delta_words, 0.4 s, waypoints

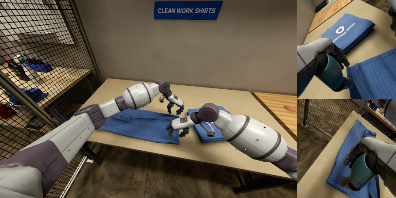R 178 596 321, -1 100 1, -98 -1 18, 37, tips 21 29 153, 30 86 154, 6 86 154. L 200 594 507, 0 100 0, -100 0 9, 36, tips 22 -30 153, 30 -86 154, 5 -86 154. Base. Head 10 42. Camera 681, 0 67 74, 100 0 0

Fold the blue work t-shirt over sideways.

R left 7 down 60 near 1 ccw 2 open 1t500500501m500500500 L right 12 down 54 near 1 cw 2 open 1t500500500i500499500m500500500 B500500500
